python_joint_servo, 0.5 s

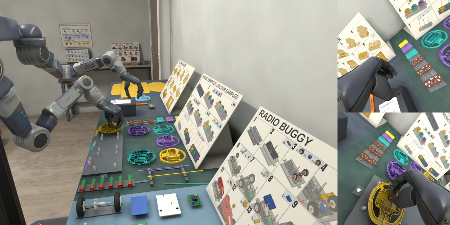R joints -68 30 13 84 -38 -91 50, 402 135 41, 0 -2 -100, 100 -5 0, 6, tips 15 38 124, 24 58 125, 6 59 125, -10 43 56, -22 42 51. L joints 74 62 -77 103 51 -72 21, 505 332 125, 0 0 -100, -100 1 0, 31, tips 15 -24 124, 21 -69 125, 4 -70 125, -12 -70 122, -27 -73 109. Torso joints 563. Base. Camera 492 -911 473, 15 93 -34, 99 -17 -2
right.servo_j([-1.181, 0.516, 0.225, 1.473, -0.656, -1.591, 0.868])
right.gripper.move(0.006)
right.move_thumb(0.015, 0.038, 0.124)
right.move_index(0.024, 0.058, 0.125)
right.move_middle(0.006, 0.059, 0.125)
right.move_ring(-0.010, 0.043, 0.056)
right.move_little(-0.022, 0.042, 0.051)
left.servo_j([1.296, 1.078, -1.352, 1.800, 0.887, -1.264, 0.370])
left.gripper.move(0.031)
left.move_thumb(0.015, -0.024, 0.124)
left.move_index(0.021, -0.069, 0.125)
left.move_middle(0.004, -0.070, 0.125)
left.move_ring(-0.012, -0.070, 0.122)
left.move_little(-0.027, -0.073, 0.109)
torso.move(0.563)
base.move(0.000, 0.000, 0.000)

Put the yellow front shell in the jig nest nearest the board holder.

right.servo_j([-1.185, 0.506, 0.222, 1.459, -0.662, -1.579, 0.894])
right.gripper.move(0.007)
right.move_thumb(0.015, 0.036, 0.124)
right.move_index(0.024, 0.059, 0.125)
right.move_middle(0.007, 0.060, 0.125)
right.move_little(-0.021, 0.042, 0.051)
left.move_index(0.021, -0.070, 0.125)
left.move_little(-0.027, -0.072, 0.109)
